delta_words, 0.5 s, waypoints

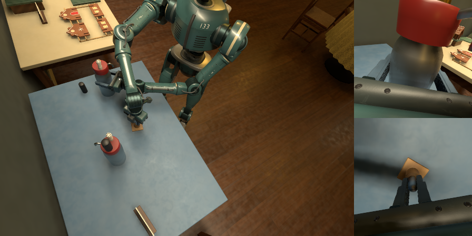R -86 855 407, 0 100 0, 85 0 -52, 16. L -288 784 624, -96 8 26, 26 0 97, 79. Base. Camera 1768, 13 88 46, 99 -15 0

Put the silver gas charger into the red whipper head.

R left 1 up 41 away 1 close 16 L right 0 tipaway 0 close 11 B500500500
